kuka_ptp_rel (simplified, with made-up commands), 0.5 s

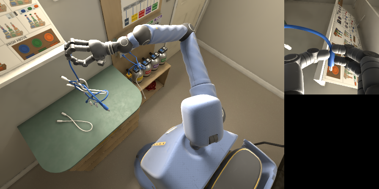R joints 99 39 -65 124 -37 -18 114, 700 141 1449, 49 86 -10, 2 10 99, 5, tips 0 -15 158, 15 9 160, -15 15 161. Torso joints 641. Base. Camera 152 232 1950, 32 -36 -88, -69 -72 5

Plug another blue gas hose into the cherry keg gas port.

PTP_REL {A1 0.62, A2 -0.26, A3 0.67, A4 -0.20, A5 -0.87, A6 0.23, A7 2.13}
GRIP(0.0)
